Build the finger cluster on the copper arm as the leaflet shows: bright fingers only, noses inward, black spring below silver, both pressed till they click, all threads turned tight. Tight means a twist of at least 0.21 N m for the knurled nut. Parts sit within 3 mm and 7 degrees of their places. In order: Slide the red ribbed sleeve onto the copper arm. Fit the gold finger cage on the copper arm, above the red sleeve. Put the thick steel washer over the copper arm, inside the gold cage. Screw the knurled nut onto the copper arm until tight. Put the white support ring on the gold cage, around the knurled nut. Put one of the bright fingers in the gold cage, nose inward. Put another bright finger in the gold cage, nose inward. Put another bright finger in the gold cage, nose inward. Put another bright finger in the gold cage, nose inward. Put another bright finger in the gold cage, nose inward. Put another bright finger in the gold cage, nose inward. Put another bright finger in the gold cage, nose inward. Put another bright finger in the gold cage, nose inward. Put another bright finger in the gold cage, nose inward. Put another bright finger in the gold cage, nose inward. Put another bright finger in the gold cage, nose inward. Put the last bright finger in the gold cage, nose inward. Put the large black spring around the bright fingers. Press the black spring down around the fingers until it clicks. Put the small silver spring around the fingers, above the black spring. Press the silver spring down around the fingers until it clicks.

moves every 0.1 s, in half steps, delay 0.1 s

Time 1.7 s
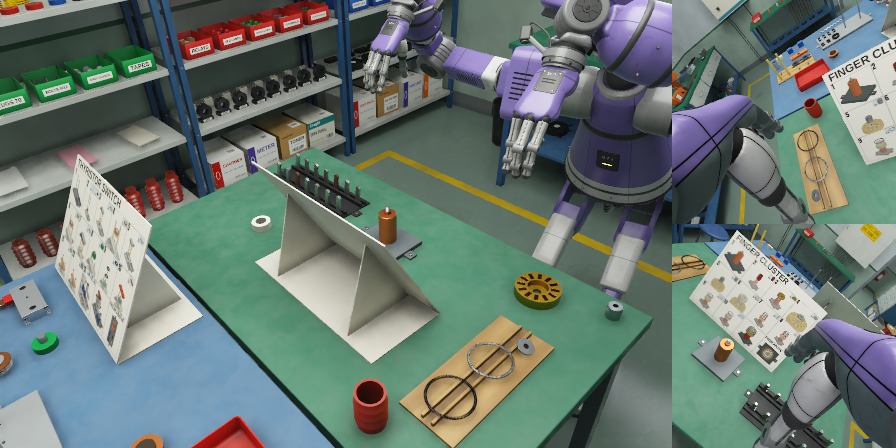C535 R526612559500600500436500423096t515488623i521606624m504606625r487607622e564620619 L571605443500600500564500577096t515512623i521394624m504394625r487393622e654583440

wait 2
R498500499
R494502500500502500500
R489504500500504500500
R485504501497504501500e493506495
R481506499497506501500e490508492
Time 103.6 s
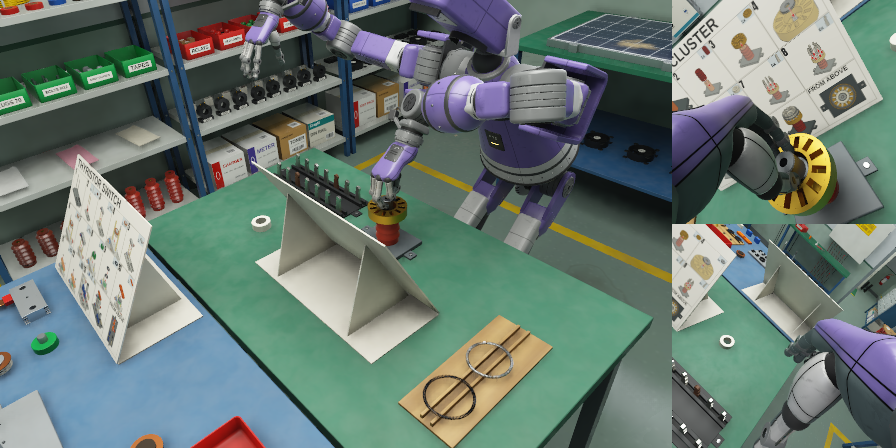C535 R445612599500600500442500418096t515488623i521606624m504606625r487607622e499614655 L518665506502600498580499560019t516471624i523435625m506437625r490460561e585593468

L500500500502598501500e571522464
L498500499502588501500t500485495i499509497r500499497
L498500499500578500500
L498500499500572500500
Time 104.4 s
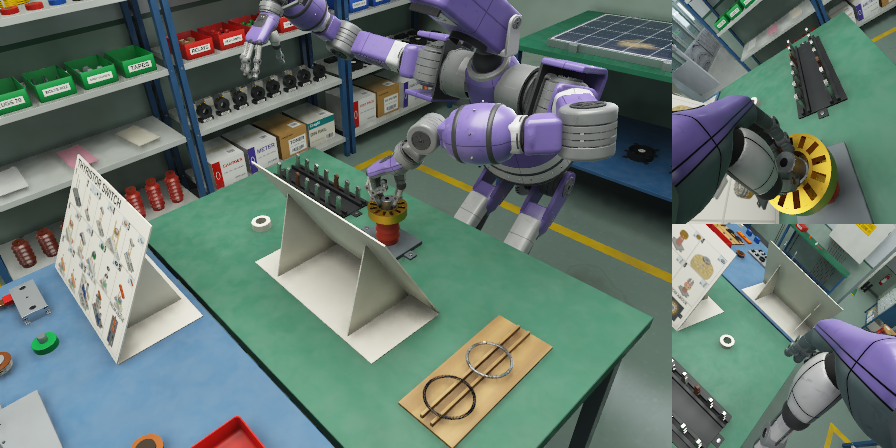C535 R445612599500600500442500418096t515488623i521606624m504606625r487607622e499614655 L518665506499600498579499439019t516471624i524436625m506438625r490458556e601606457

L500500500500604500500
L500500500500612500500e416532531
L500500500498614499500
L500500500498616499500e402506553
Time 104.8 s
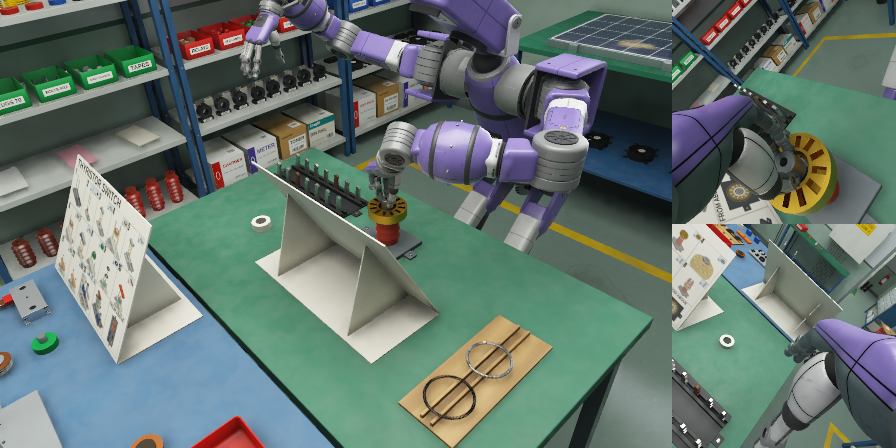C535 R445612599500600500442500418096t515488623i521606624m504606625r487607622e499614655 L518665506498600500517500401019t516470624i524435625m506437625r490458556e589619460

L500500500498614499500
L500500500498614499500e416490564
L501500503497616498500e429464567
L501498503496616500500e438438567
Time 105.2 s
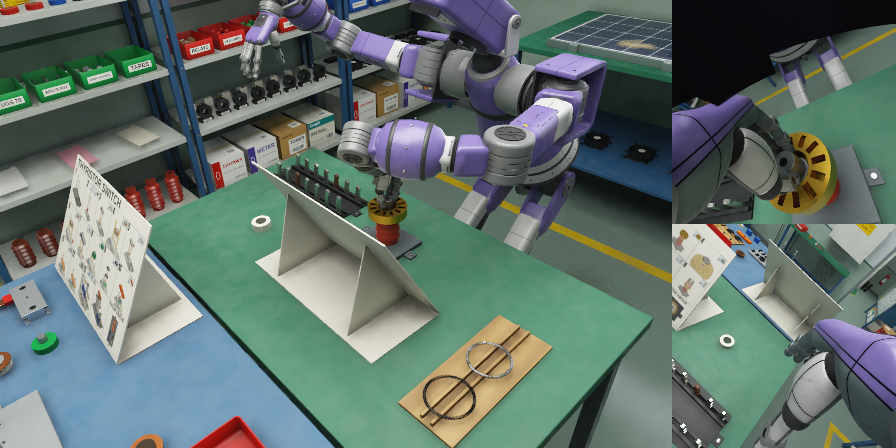C535 R445612599500600500442500418096t515488623i521606624m504606625r487607622e499614655 L518665506497600503436500423019t516470624i524435625m506437625r490458556e570619472

L500498500496614500500e455442559
L500498500496588500500e473466540
L500498500497544498500t498485496i499509498r500499500
hold
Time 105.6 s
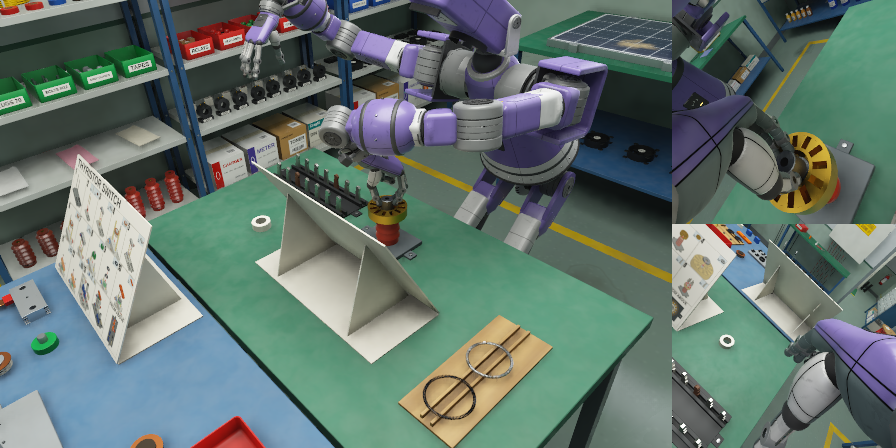C535 R445612599500600500442500418096t515488623i521606624m504606625r487607622e499614655 L518665507499600503400499492019t517471624i524435625m506438625r490458556e560609483

hold
hold
Lt495485495
L501498498
